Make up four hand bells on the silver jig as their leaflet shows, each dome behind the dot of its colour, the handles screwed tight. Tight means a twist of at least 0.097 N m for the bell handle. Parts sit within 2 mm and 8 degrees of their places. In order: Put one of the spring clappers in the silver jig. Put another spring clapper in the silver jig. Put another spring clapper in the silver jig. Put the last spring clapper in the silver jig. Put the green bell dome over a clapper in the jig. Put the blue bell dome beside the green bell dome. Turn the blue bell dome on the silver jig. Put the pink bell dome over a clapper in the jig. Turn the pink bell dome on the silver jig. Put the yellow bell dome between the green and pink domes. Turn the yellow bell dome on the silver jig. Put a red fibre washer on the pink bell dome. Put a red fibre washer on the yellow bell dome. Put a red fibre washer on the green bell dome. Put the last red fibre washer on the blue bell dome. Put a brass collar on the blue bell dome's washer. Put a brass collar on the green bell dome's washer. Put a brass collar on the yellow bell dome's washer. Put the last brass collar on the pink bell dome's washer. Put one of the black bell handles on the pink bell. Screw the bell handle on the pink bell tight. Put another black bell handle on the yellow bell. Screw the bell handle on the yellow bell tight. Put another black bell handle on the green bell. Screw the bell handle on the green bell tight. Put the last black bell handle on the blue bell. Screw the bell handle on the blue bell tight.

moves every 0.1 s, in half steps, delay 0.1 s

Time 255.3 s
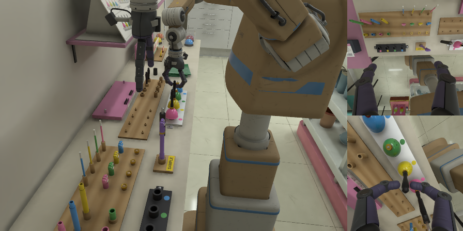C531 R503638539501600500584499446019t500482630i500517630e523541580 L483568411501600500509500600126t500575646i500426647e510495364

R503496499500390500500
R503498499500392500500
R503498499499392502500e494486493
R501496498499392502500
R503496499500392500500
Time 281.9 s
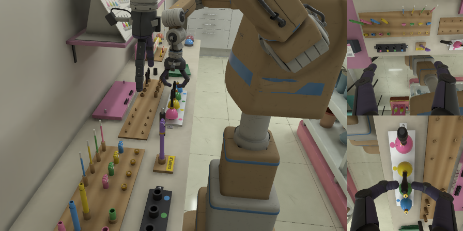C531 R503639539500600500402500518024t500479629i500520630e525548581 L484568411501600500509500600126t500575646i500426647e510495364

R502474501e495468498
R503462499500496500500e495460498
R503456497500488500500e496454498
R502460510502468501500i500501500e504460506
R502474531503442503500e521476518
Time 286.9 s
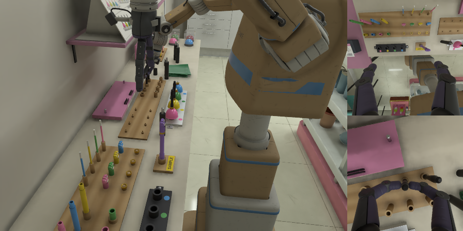C531 R465655602468594512535500593012t500485630i500514631e530553585 L484568411501600500509500600126t500575646i500426647e510495364

Rt500502498i500495497
Rt500505496i500490494
Rt500508495i500487492
Ri500489494
R503494497t500508496i500488494
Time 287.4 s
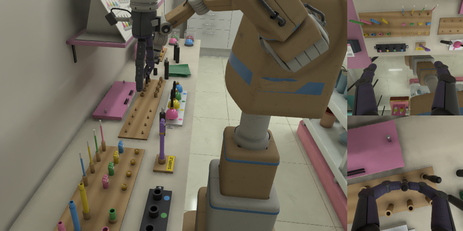C531 R465655603468594512536500593009t500486628i500511629e530553585 L484568411501600500509500600126t500575646i500426647e510495364

Rt500508497
hold
hold
R502482496
R502466496
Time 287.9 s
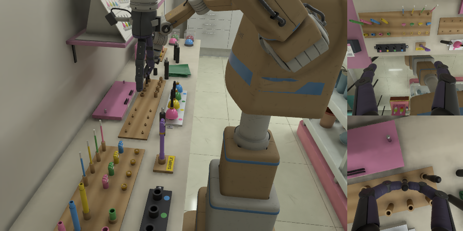C531 R465654602468594512535500593009t500487629i500512630e530553585 L484568411501600500509500600126t500575646i500426647e510495364

R504458495
R508454492
R525458474
R545466452
R559474434
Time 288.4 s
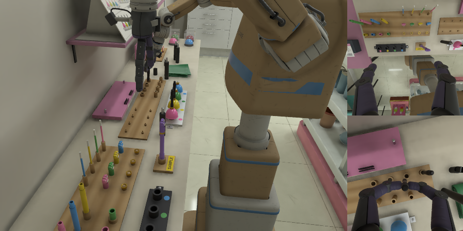C531 R468644599468594512536500593009t500487629i500512630e535546590 L483568411501600500509500600126t500575646i500426647e510495364

R569478423
R572482420
R575484419
R574484421
R571484422
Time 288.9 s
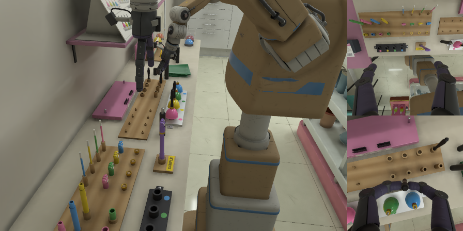C531 R487639578467594512535500593009t500487629i500512630e546542596 L484568411501600500509500600126t500575646i500426647e510495364

R567484427e489490495
R559484434e478488490
R546480450e480494491
R532480466
R517488481
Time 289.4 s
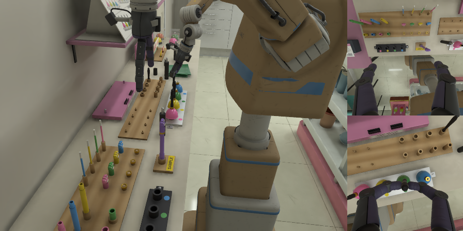C531 R502634562467594512535500594009t500487629i500512630e546540596 L484568411501600500509500600126t500575646i500426647e510495364

R506498492
hold
hold
hold
R505500498
R511504496
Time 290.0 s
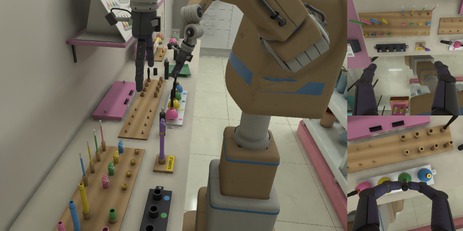C531 R503634560468594512536500593009t500487629i500512630e544540595 L484568411501600500509500600126t500575646i500426647e510495364

R508510497
R505514498
R503512499
R501508498
hold
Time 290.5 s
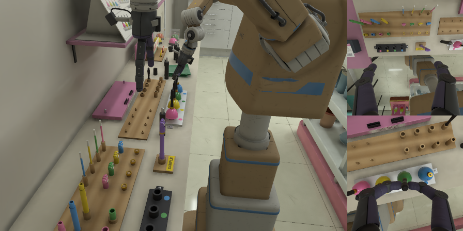C531 R504637560468594512536500593009t500487629i500512630e544542595 L484568411501600500509500600126t500575646i500426647e510495364

hold
R503498499t500506497i500490495
Rt500502499i500496499
Rt500499500i500501500
R503498499501496498500
R503498499501472487500t500497500i500502500
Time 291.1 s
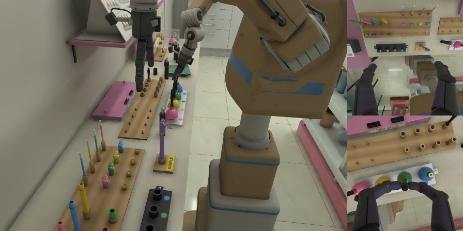C531 R504638560468594512535500593010t500486629i500512630e544542595 L484568411501600500509500600126t500575646i500426647e510495364

R501496498501448474500i500502500
R501496498501432468500i500502500
R502496496500424465500i500502500e470478484
R502494496501432468500i500502501
R501494498501446474500t500505501i500496501
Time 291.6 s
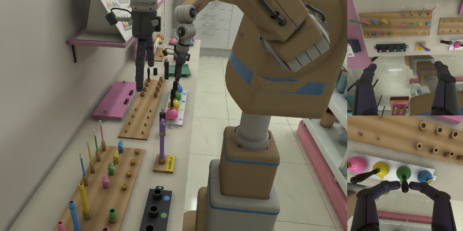C531 R505638560488599502486497599016t500483629i500515630e542539594 L484568411501600500509500600126t500575646i500426647e510495364

R503496499500468485500
R503498499i500495500
Rt500500499i500497498
R503500499500508500500t500503497i500492495
R503500499500546500500t500507495i500488492
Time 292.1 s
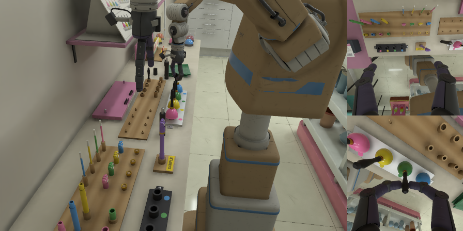C531 R505638560500600500461500592011t500486630i500513631e537537591 L484568411501600500509500600126t500575646i500426647e510495364

R501498498500588500500t500508496i500487493
R501498498500606500500t500508496
R503496497500610500500
R503496497500610500500
R503498499500610500500e495504498
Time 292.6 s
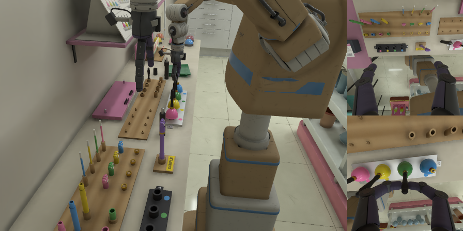C531 R505638560500600500535500594009t500487629i500512630e538540592 L484568411501600500509500600126t500575646i500426647e510495364

R503498499500610500500
R502496496500610500500
R503496497500610500500
R501496498500610500500
R503498499501610498500e495500498
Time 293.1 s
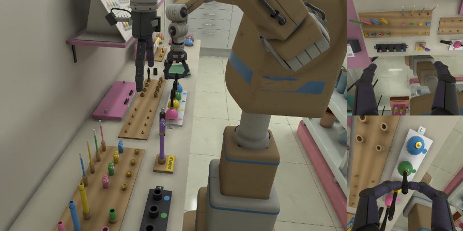C531 R505638560500600500596500526009t500487629i500512630e539542592 L484568411501600500509500600126t500575646i500426647e510495364

R502498496500610500500
R502496496502610501500
R503496499500610500500
R501496498500610500500
R503498499500610500500
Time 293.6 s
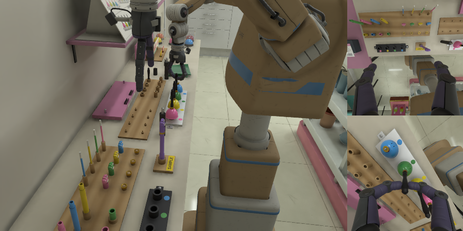C531 R505638560500600500564500423008t500487629i500512630e539543592 L484568411501600500509500600126t500575646i500426647e510495364

R502496496500608500500e498502499
R502496496500610500500
R501496498500610500500
R503496499500610500500
R503498499500610500500e498500499
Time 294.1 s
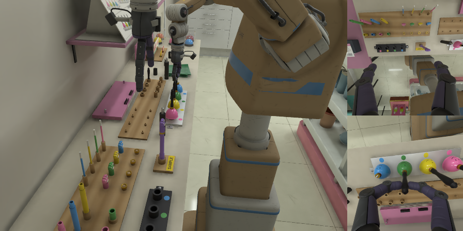C531 R505638560500600500465500406008t500487629i500512630e540545592 L484568411501600500509500600126t500575646i500426647e510495364

R503498499500608500500
R501496498500608500500
R501496498500610500500
R503496499500610500500
R503496499500604500500
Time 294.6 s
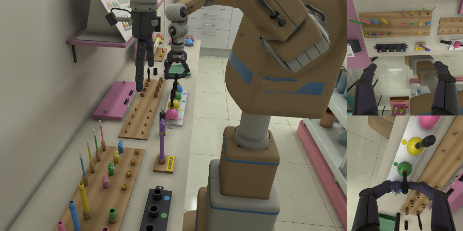C531 R505638560500600500401500483008t500487629i500512630e540546592 L484568411501600500509500600126t500575646i500426647e510495364

R503496499500564500500
hold
hold
R501496498502500501500
hold
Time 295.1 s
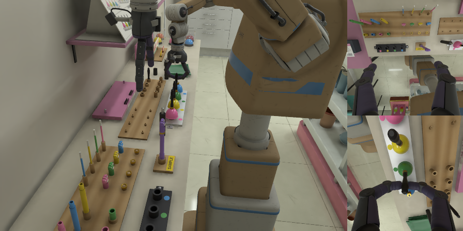C531 R505638560500600500405500532009t500487629i500512630e541547593 L484568411501600500509500600126t500575646i500426647e510495364

hold
R503496497497500501500t500506497i500490495
Rt500502499i500496499
Rt500499500i500501500
R502496496500492500500t500497500i500503500
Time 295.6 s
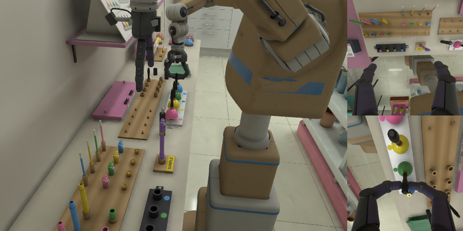C531 R505638560500600499405500532009t500487629i500512630e541547593 L484568411501600500509500600126t500575646i500426647e510495364

R502496496500454500500t500496500i500504500e493492497
R503496499500414500500
R503496499500394500500t500499500i500502500
R503498499502390501500
R501498498502392501500i500501500
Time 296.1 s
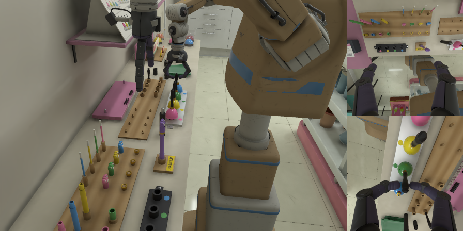C531 R505638560500600499403500477018t500482629i500516631e541546593 L484568411501600500509500600126t500575646i500426647e510495364

R501496498500390500500t500500501e493492497
R502496496500390500500
R503496497500392500500
R503498499500392500500e493492497
R503498499500390500500
